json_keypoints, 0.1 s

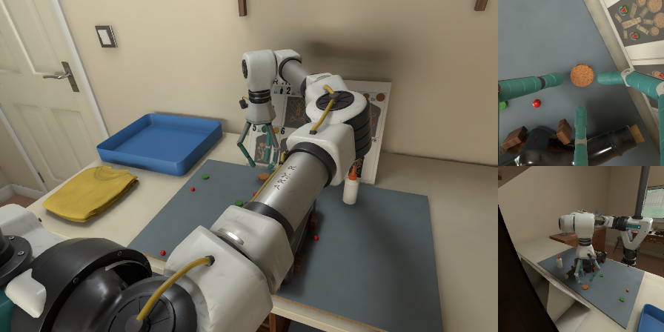R 687 5 69, -1 0 -100, 60 -80 0, 45, tips 0 -29 199, 26 14 199, -25 14 199. Camera 5 -362 576, 71 44 -55, 48 -87 -7
{"arm": {"points": [688.4, 5.0, 189.0, 667.6, 30.7, 69.1, 706.8, -21.6, 68.9], "thumb": [0.0, -29.2, 199.4], "index": [25.7, 14.3, 199.2], "middle": [-25.0, 14.2, 199.0]}}

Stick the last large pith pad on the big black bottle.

{"arm": {"points": [690.8, 6.9, 183.6, 670.9, 33.2, 63.7, 709.8, -19.5, 63.5], "thumb": [0.0, -29.2, 199.3], "index": [25.8, 14.3, 199.1], "middle": [-25.1, 14.3, 198.9]}}
